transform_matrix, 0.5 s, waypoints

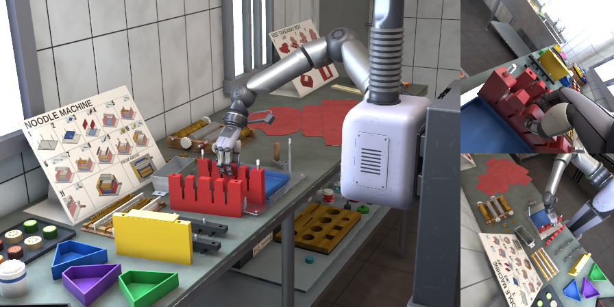R 482 -95 93, 0 -1 -100, 3 100 -1, 14, tips 13 26 104, 20 52 106, 4 52 105, -9 36 47. Base. Camera -312 1232 714, 48 -80 -35, -86 -50 -3
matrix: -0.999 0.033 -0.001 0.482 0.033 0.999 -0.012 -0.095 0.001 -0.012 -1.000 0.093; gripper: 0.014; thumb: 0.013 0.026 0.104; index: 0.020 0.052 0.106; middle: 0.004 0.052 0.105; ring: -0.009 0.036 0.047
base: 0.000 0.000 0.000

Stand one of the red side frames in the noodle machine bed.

matrix: -0.999 0.033 0.000 0.482 0.033 0.999 -0.012 -0.096 0.000 -0.012 -1.000 0.091; gripper: 0.019; thumb: 0.012 0.023 0.105; index: 0.020 0.055 0.106; middle: 0.004 0.056 0.105
